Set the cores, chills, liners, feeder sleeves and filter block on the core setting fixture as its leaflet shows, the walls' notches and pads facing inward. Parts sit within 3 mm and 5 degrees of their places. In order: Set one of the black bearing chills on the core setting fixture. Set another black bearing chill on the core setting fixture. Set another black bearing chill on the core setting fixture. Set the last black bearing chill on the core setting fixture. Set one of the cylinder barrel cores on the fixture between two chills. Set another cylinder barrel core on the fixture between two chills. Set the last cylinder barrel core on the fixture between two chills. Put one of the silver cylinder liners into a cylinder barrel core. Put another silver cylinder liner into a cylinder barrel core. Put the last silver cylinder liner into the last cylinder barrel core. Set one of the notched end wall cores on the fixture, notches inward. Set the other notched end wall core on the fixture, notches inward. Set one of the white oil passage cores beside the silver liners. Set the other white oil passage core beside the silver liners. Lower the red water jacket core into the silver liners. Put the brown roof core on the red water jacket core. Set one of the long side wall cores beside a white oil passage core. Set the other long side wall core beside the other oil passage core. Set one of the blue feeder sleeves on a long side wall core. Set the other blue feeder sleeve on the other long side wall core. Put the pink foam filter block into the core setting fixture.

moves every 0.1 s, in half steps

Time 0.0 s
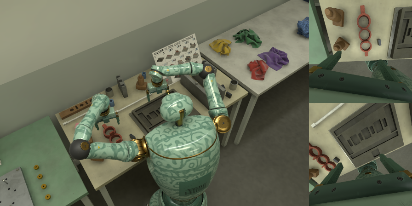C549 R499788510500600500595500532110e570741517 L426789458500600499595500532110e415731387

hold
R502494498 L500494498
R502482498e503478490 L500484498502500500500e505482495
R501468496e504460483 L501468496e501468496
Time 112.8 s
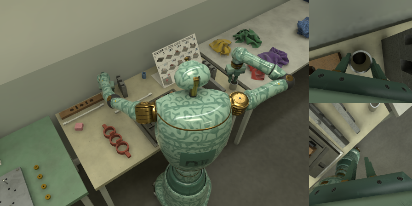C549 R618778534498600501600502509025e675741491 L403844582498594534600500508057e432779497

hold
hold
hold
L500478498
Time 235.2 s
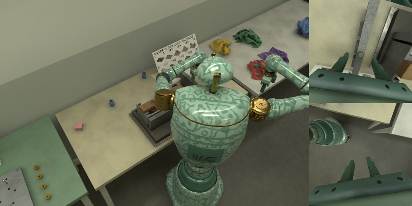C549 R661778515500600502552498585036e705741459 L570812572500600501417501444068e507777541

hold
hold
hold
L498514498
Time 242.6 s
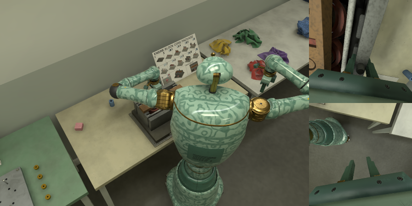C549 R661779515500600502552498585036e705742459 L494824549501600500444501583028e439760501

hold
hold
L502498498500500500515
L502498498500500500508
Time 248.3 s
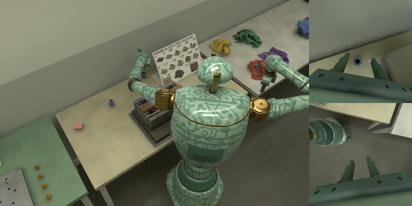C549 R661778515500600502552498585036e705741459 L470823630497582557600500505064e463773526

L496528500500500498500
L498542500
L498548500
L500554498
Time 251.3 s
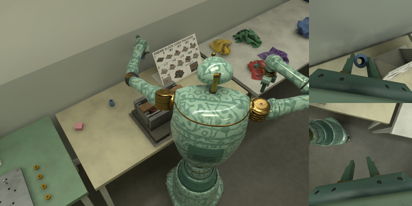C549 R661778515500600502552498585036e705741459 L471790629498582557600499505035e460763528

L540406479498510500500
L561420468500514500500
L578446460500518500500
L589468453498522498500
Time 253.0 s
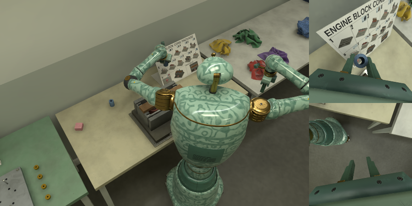C549 R661778515500600502552498585036e705742459 L515793605518583553595500468035e457766524

B494507509
B487515518
B481523527
B477528534
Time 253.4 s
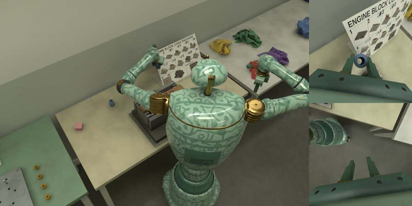C549 R651779516500600502548498588036e697742462 L501793598515583554596500473035e447766515

B473532539
B471534541
B470535542
B472532539
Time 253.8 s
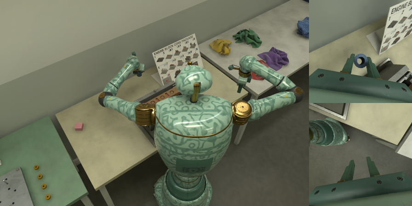C549 R626778516500600502537498593036e678742468 L466793580509583556599500485035e423766490

B476528534
B482522526
B488515517
B494508509
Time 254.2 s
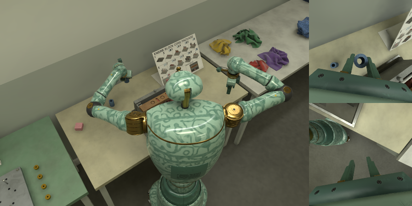C549 R608778514500600502529498596036e665742471 L444793564504583556600499493035e409766472

hold
hold
hold
hold
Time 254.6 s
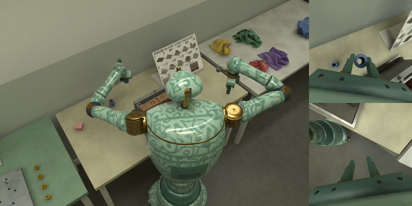C549 R608779514500600502529498596036e664742471 L443793564504583556600500493035e408766471

hold
hold
hold
L525498493500506500500
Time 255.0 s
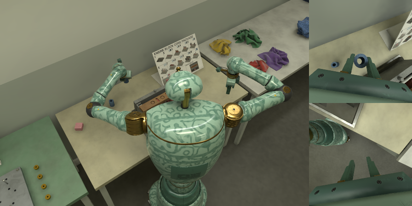C549 R608779514500600502529498596036e664742471 L444793564504583556600500493035e408766471

L553496485500512500500
L576494480500516500500
L592494477500520500500
L601496473500522500500
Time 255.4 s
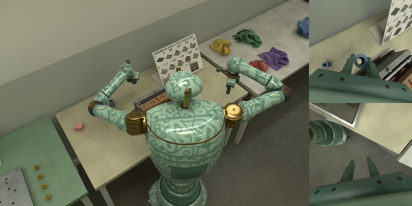C549 R608779514500600502529498596036e664742471 L458792560510583555598500482035e410767474

L607496473500522500500
L609498472500524500500
L607504473500524500500
L596514474500522498500
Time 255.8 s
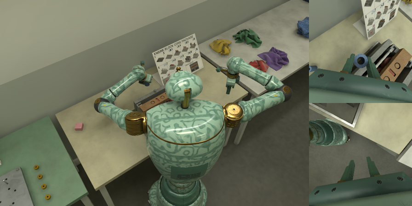C549 R608779514500600502529498596036e664742471 L481792554519583553594501466035e417769482

L582524478500518498500
L555532485500512500500
L527530493502506500500
L510520497
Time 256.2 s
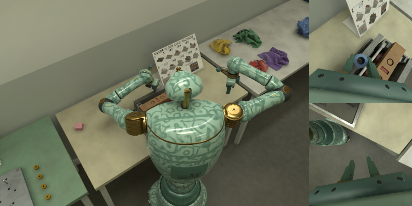C549 R608779514500600502529498596036e664742471 L494799551524582552590500457035e422774485

L504510498
hold
hold
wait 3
L498500498
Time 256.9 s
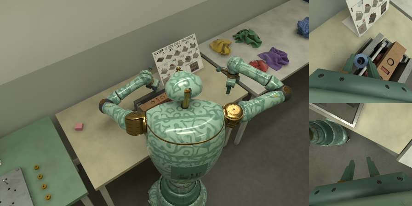C549 R608778514500600502529498596036e664742471 L494800551524582552590500457035e423775484

hold
L498498498
hold
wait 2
L502502500
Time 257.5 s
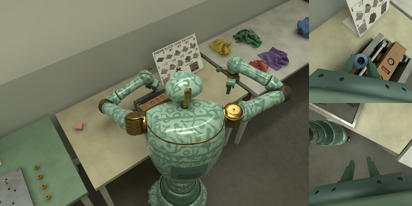C549 R608778514500600502529498596036e664742471 L494800551524582552590500457035e422775484

L504504500498500498500
L502508500
L500512498
L500516498
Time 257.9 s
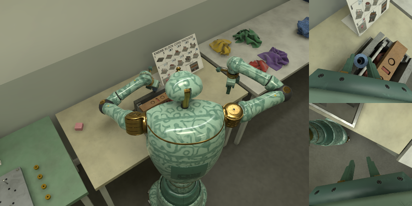C549 R608778514500600502529498596036e664742471 L494802551525582551590499457035e422776484

L500518498
L500520500
L500520500
L500516498
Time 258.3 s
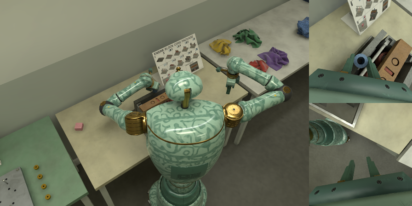C549 R608778514500600502529498596036e664742471 L494807551525583551590499457035e423778483

L500510498
L500504500
hold
hold
L500502500500500500514
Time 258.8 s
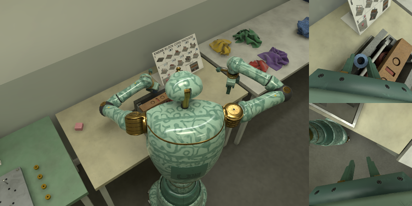C549 R608778514500600502529498596036e664742471 L494807551525582551590499457035e423779482

L500502500500500500509
hold
hold
L500494498
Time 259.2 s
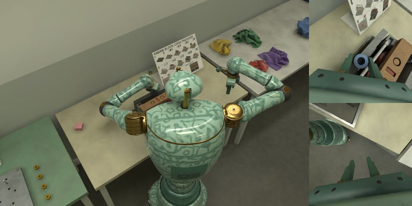C549 R608779514500600502529498596036e664742471 L494808551525582551590499457044e423779482

L500478498
L494460501
L474450501498500500500
L446452501496500502532
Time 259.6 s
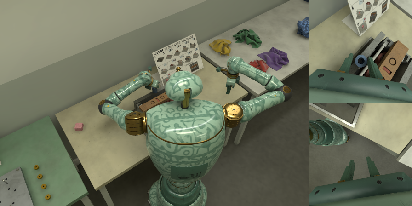C549 R608779514500600502529498596036e664742471 L493802551525582551590499457044e421775483

L416474502492500503500
L396498505491500505500
L390518504491500505500
L390530504493500505500
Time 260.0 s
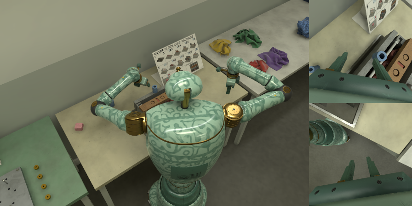C549 R608778514500600502529498596036e664742471 L472799552523586546590499457076e412769475

L392538503493500505500
L394542503490500503500
L398546503490500503500
L398550503493500505500
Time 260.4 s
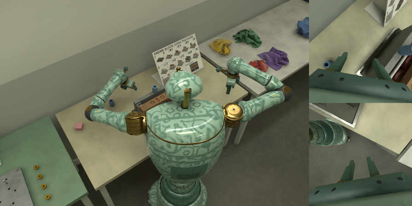C549 R608778514500600502529498596036e664742471 L449808553521589540590498456076e406769466

L400552502493500505500
L402554504493498505500
L402560504493498505500
L408562503495500505500
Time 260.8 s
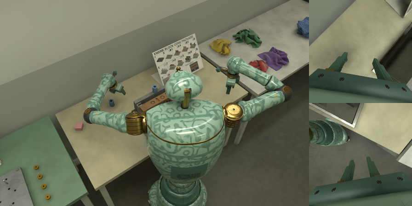C549 R608778514500600502529498596036e664742471 L427820554518592534590499457076e405771463

L420562502495500505500
L432560502495498505500
L454552502
L472542499498500502500
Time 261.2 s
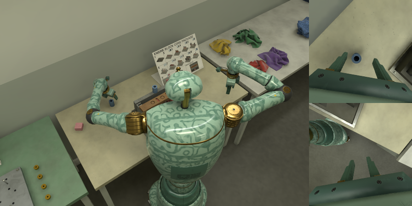C549 R608778514500600502529498596036e664742471 L413833554516594531590499457076e407774465

L488524499
hold
hold
hold
hold
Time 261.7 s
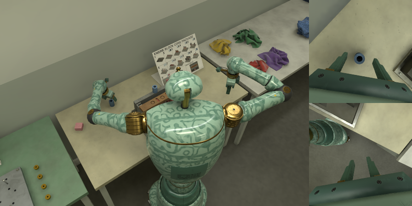C549 R608778514500600502529498596036e664742471 L411836554516594531590499457076e408775466

hold
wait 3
L500512500
L500526500500498502500
L500536498
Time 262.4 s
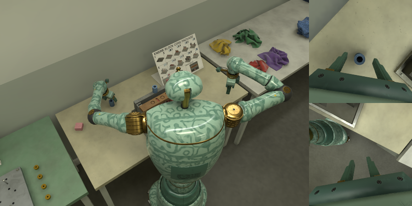C549 R608778514500600502529498596036e664742471 L411839555515594531590499457076e409776466

L500536498
L500530498
L500522500
L500512500
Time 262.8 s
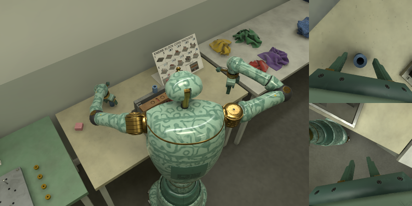C549 R608778514500600502529498596036e664742471 L411846554515594531590500457076e411779467

hold
hold
L500498498500500500460
L500498500500500500460
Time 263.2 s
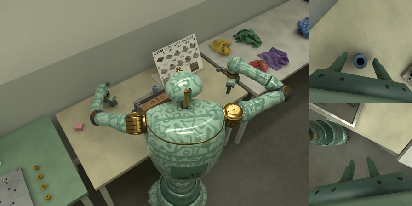C549 R608778514500600502529498596036e664742471 L411846554515594531590500457067e411780467

L500498500500500500460
L500498500500500500487
hold
hold
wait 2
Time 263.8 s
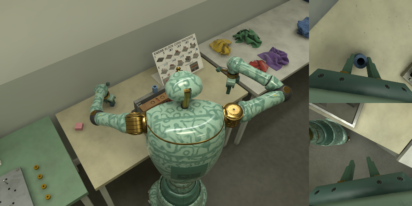C549 R608778514500600502529498596036e664742471 L411846554515594531590500457035e411779467

L502480498
L502460498
L509440495500504500500
L521428491500506500500
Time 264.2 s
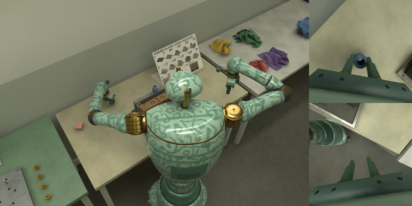C549 R608778514500600502529498596036e664742471 L412839554515594531590500457035e409777465

L538420485500510498500
L556420479498516498500
L569424473498520498500
L577432468500520498500
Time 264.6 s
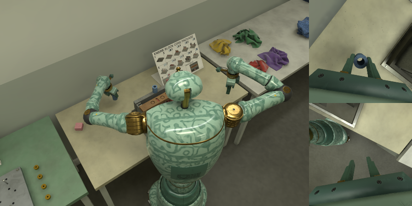C549 R608778514500600502529498596036e664742471 L423822550518594529585500448035e404770462

L584438465500522498500
L588444465498524500500
L592450464498526500500
L594454464498526498500
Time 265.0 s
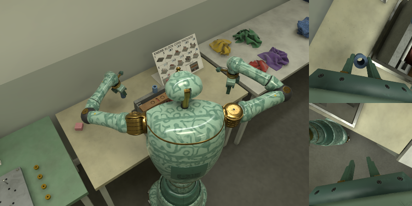C549 R608778514500600502529498596036e664742471 L441810542522594526575501434035e403767461

L594458462498526498500
L596460462498526498500
L598466462498528498500
L598468462498528500500
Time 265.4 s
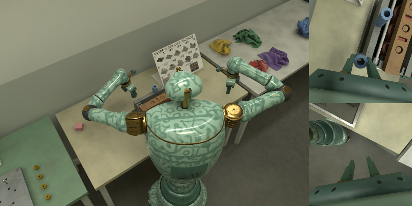C549 R608778514500600502529498596036e664742471 L461802534527594520561500421035e405765466

L600470459500526500500
L600474459500526498500
L600478459498528498500
L600480461498528500500
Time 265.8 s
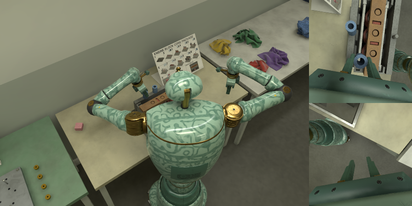C549 R608778514500600502529498596036e664742471 L479797527530594515547500412035e410765476

L600484459500528500500
L600488459500528498500
L600492459500528498500e561508555
L598498460500526500500e567512554
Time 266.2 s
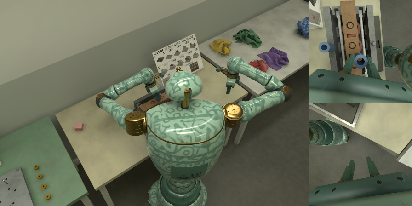C549 R608778514500600502529498596036e664741471 L503793517532594508525499403035e422765488

L588510463500524500500
L573520469500520498500
L548526480500514498500
L527528489500508498500
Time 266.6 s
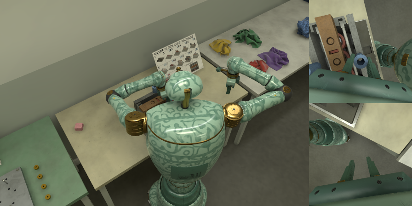C549 R608779514500600502529498596036e664742471 L518797511533594503511499401035e434769495

L511520495
L504510498
hold
hold
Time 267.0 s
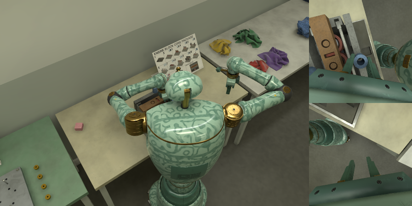C549 R608778514500600502529498596036e664742471 L521800510534594502509499400035e435771495

L500498498
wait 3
L500502502
L502504502502500502500
L502508500
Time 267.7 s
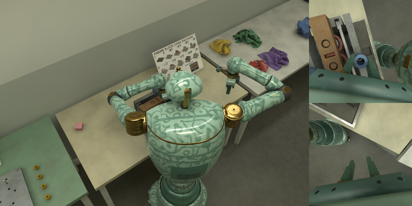C549 R608778514500600502529498596036e664742471 L521801510534594502509499400035e435771495

L500512500
L500516500
L500518498
L500520498
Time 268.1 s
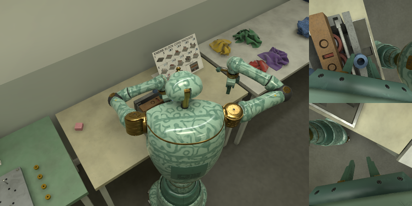C549 R608778514500600502529498596036e664742471 L521804510533594503509500400035e435774494

L500520500
L500516498
L500510498
hold
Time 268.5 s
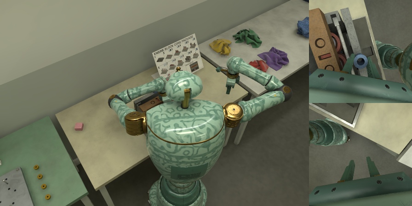C549 R608778514500600502529498596036e664742471 L521807510533594503509500400035e435776493

hold
L500504500498500500514
L500504500498500500509
L500502500500500500500
